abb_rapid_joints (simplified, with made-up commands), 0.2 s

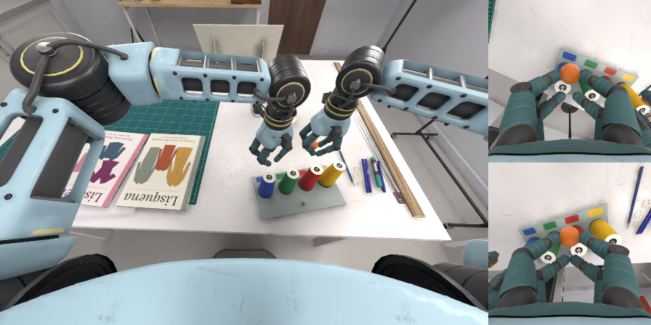R joints 102 58 -96 118 -83 91 -25, 418 -208 176, 0 0 -100, -9 -100 0, 23, tips 19 -19 131, 19 19 131, -19 8 127, -19 -8 127. L joints 104 4 -97 93 -77 84 26, 390 -72 175, 1 0 -100, 49 -87 0, 24, tips 18 20 131, 19 -20 131, -19 -14 129, -19 13 129. Torso joints 721. Base. Head 0 57. Camera 125 0 557, 54 0 -84, 0 -100 0
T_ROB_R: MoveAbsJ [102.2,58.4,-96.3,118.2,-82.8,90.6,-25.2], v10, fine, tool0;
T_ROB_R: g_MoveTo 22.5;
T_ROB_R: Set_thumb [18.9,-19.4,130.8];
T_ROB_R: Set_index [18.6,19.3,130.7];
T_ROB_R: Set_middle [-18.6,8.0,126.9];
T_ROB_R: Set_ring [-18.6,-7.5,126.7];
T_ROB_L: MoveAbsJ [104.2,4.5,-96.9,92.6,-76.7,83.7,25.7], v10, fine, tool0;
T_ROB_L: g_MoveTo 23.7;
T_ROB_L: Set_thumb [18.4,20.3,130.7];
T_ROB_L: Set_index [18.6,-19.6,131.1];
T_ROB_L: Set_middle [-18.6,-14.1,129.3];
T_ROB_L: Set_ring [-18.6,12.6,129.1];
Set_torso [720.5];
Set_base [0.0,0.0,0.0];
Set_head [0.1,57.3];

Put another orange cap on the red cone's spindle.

T_ROB_R: MoveAbsJ [102.3,66.2,-96.0,129.8,-83.1,91.0,-19.8], v300, fine, tool0;
T_ROB_R: g_MoveTo 8.1;
T_ROB_R: Set_thumb [18.9,-10.8,127.9];
T_ROB_R: Set_index [18.6,5.6,126.2];
T_ROB_R: Set_middle [-18.6,7.1,126.2];
T_ROB_R: Set_ring [-18.6,-7.1,126.7];
T_ROB_L: MoveAbsJ [104.6,3.1,-96.0,99.5,-76.4,82.6,32.4], v200, fine, tool0;
T_ROB_L: g_MoveTo 8.6;
T_ROB_L: Set_thumb [18.4,16.3,129.3];
T_ROB_L: Set_index [18.6,-12.5,129.1];
T_ROB_L: Set_middle [-18.6,-14.0,129.0];
T_ROB_L: Set_ring [-18.6,12.9,129.2];
Set_base [0.1,-0.2,0.0];
